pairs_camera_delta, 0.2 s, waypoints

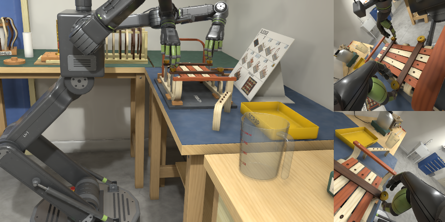R 25 -196 1408, -4 95 32, 18 32 -93, 38, tips 15 21 124, 24 73 125, 6 74 125, -10 40 66, -22 39 59. L 198 -254 1594, -3 95 32, 33 -30 90, 38, tips 15 -21 124, 24 -73 125, 7 -74 125, -10 -41 66, -21 -39 59. Base. Camera 1264, 4 -94 -33

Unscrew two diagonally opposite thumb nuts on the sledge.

R: position x=-1 y=+13 z=+4 rotation rx=+0.0 ry=-0.2 rz=+0.0 grip=-5 thumb thumb_x=+1 thumb_y=+6 thumb_z=-1 index index_x=+0 index_y=-3 index_z=-1 middle middle_x=+0 middle_y=-3 middle_z=-1 ring ring_x=+0 ring_y=+0 ring_z=+0 little little_x=+0 little_y=+0 little_z=+0 | L: position x=-1 y=+13 z=+4 rotation rx=+0.0 ry=-0.1 rz=-0.1 grip=-5 thumb thumb_x=+1 thumb_y=-6 thumb_z=-1 index index_x=-1 index_y=+3 index_z=-1 middle middle_x=+0 middle_y=+3 middle_z=-1 ring ring_x=+0 ring_y=+0 ring_z=+0 little little_x=+0 little_y=+0 little_z=+0 | base forward=+0 left=+0 turn_left=+0.0
